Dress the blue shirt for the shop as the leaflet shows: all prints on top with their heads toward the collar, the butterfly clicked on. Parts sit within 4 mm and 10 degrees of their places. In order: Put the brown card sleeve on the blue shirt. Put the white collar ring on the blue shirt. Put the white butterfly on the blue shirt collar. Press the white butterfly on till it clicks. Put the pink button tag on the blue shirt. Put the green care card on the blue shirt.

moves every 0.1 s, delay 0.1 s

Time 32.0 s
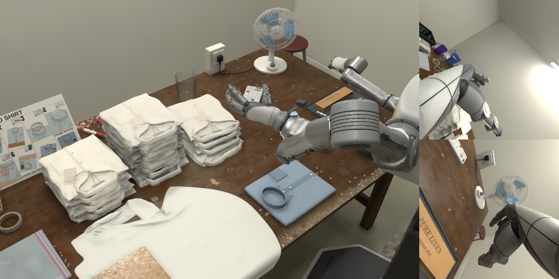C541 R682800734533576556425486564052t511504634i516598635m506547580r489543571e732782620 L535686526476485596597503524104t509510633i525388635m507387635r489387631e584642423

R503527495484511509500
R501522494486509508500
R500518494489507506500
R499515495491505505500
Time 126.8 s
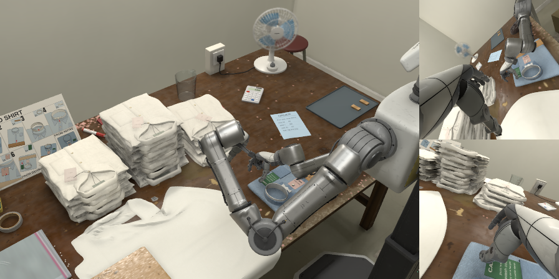C541 R555828568467594489446491584038t512513634i517587636m507547580r489544571e672789574 L528757523481597514451503413104t509510633i525388635m506387635r489387631e547760436

R500509500e496496506
R500511500e496496507
R502509501e498497506
R505504503e501499506
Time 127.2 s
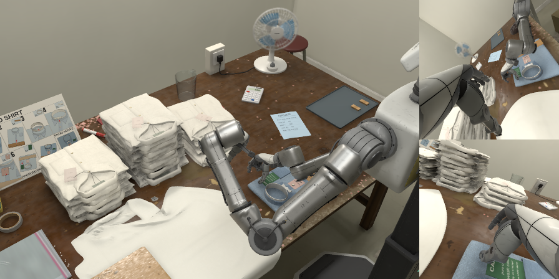C541 R555831568467594489446491584038t512513634i517587636m507547580r489544571e671788576 L528757523481597514451503413104t509510633i525388635m506387635r489387631e547760436

R508501505e504500506
R511501507
R512500508
R513500509
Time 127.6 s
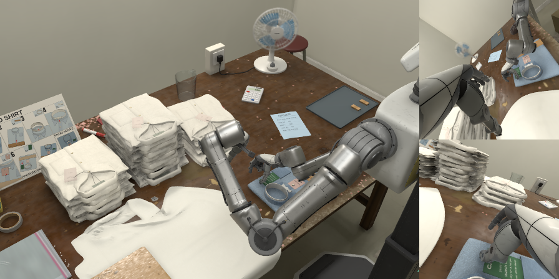C541 R557832569467594488446492584037t513514634i517587636m507547580r489544571e673788578 L528757523481597514451503413104t509510633i525388635m506387635r489387631e547760436

R514501510
R514501510
R514500510
R514500509
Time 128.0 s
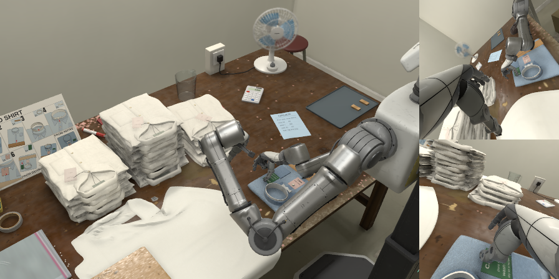C541 R562832573467594488446492584037t513514634i517587636m507547580r489544571e679789581 L528757523481597514451503413104t509510633i525388635m506387635r489387631e547760436

R513500509e510500508
R511500507e508499508
R509501506
R506501503t500499500
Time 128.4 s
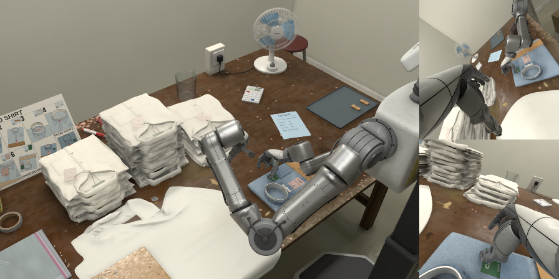C541 R567832577467594488446492584037t513514634i517587636m507547580r489544571e683789584 L528757523481597514451503413104t509510633i525388635m506387635r489387631e547760436

R503500501
R500496499
R497491497
R497484497
